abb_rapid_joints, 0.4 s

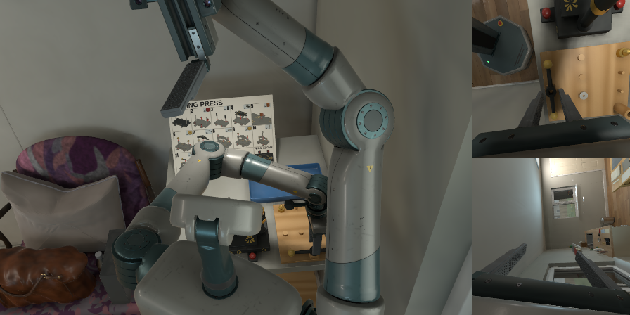R joints 144 -9 -47 63 51 86 53, -2 -7 1904, -93 -35 9, 1 -25 -97, 128. L joints 81 16 -96 99 -100 83 28, 557 -3 922, 0 0 -100, 83 56 0, 40. Torso joints 782. Base. Camera -316 -307 2119, 63 41 -66, 49 -87 -7
T_ROB_R: MoveAbsJ [143.7,-8.8,-47.0,62.9,50.8,86.4,53.2], vmax, fine, tool0;
T_ROB_R: g_MoveTo 128.0;
T_ROB_L: MoveAbsJ [81.1,15.7,-96.0,98.6,-100.0,83.1,27.9], vmax, fine, tool0;
T_ROB_L: g_MoveTo 40.2;
Set_torso [781.9];
Set_base [0.0,0.0,0.0];

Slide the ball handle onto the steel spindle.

T_ROB_L: MoveAbsJ [79.6,15.6,-96.8,97.5,-101.4,81.9,26.5], vmax, fine, tool0;
T_ROB_L: g_MoveTo 37.2;
Set_base [0.2,-0.1,0.0];
